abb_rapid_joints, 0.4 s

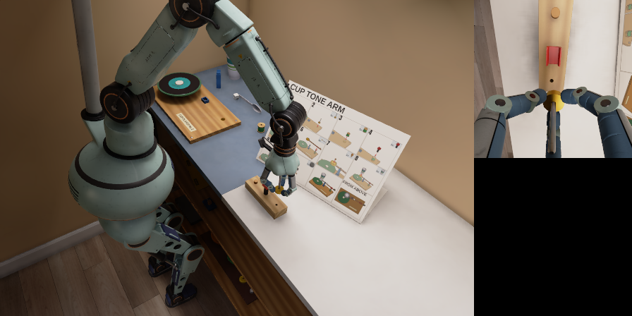R joints 55 26 109 10 39 -36, 256 -387 925, 1 -1 -100, 90 -44 1, 22, tips 0 -18 146, 16 11 145, -17 11 145. Torso joints 271. Base. Camera -255 -906 1716, 41 60 -69, 84 -54 3
MoveAbsJ [54.9,26.2,109.4,10.4,39.3,-36.4], vmax, fine, tool0;
g_MoveTo 21.6;
Set_thumb [0.0,-17.6,146.0];
Set_index [15.9,10.5,145.4];
Set_middle [-16.6,10.5,144.8];
Set_torso [271.5];
Set_base [0.0,0.0,0.0];

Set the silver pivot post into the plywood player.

MoveAbsJ [53.9,11.2,115.9,13.5,39.0,-51.1], vmax, fine, tool0;
g_MoveTo 6.2;
Set_thumb [0.0,7.4,131.0];
Set_index [-11.1,-8.5,124.3];
Set_middle [10.3,-6.5,125.9];
Set_base [-0.1,0.1,0.0];
